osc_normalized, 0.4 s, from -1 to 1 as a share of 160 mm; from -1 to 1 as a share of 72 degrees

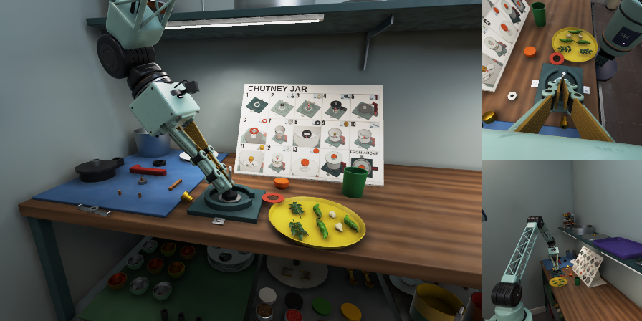R 744 -206 54, -56 -23 -79, -37 93 0, 6. Camera 416 180 266, 55 -78 -30, -81 -58 1

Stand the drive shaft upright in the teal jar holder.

[-0.012, -0.002, -0.087, 0.004, -0.018, 0.000, 0.99]
